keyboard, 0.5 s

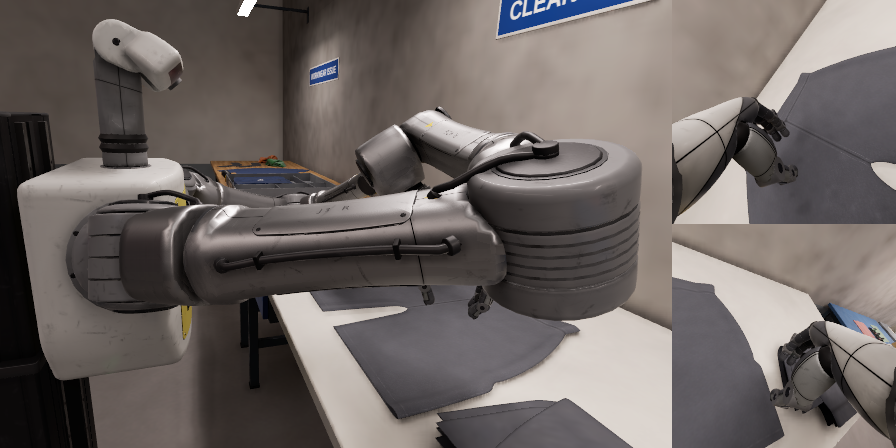R 182 257 572, 1 100 1, 92 0 -38, 49, tips 14 20 134, 25 84 135, 6 86 135, -11 87 131. L 238 298 928, 0 100 6, -99 -1 16, 49, tips 14 -20 134, 25 -84 135, 6 -86 135, -11 -87 131. Base. Camera 1227, 1 24 97, 100 -3 0

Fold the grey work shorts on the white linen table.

R> a29 f21 s18 k1 e17 z5 thumb 0 0 -1 L> d68 f9 s63 i1 e12 z5 thumb 0 0 -1
